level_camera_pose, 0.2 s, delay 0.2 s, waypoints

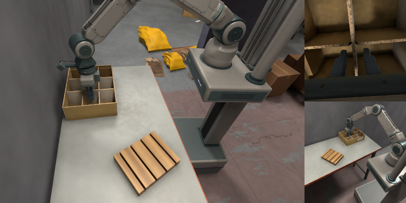R -211 521 548, 1 100 0, -23 0 97, 30. Base. Camera 576, 8 70 71, 99 -11 0
R447630387501600500477500597030 B500500500

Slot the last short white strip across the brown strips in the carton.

R450608388500600500476500597106
